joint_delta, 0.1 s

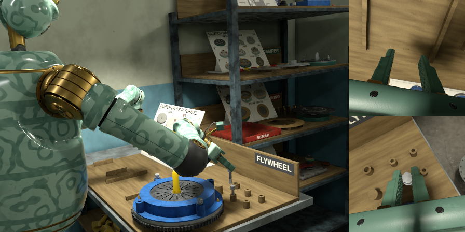R joints 48 34 -57 93 41 -102 -69, 585 -280 161, 59 -38 -71, -53 -85 0, 16. L joints 55 10 -35 71 91 -143 69, 550 152 185, -1 0 -100, 30 95 0, 40. Torso joints 413. Base. Camera -384 -945 577, 72 67 -19, 67 -74 -7

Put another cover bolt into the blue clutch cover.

R502512485559510517453484 B500500500
